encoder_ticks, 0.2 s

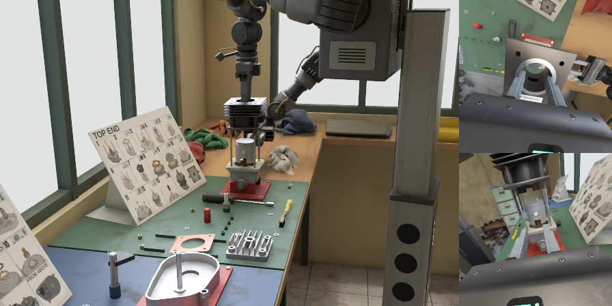R joints 47 33 -100 57 -4 75 -142, 453 -149 946, -21 98 0, 98 21 0, 30. L joints 105 -4 -110 107 -67 7 31, 423 -10 1120, 2 0 -100, 20 -98 0, 41. Torso joints 923. Base. Camera -261 1545 1435, 41 -87 -28, -90 -43 -1
2587,2429,914,2696,2002,2901,429,30,3241,2008,800,3266,1290,2129,2404,41,923,0,0,2048

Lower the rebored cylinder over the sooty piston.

2587,2431,913,2702,2003,2898,428,30,3248,2009,807,3273,1287,2134,2410,55,924,0,0,2048
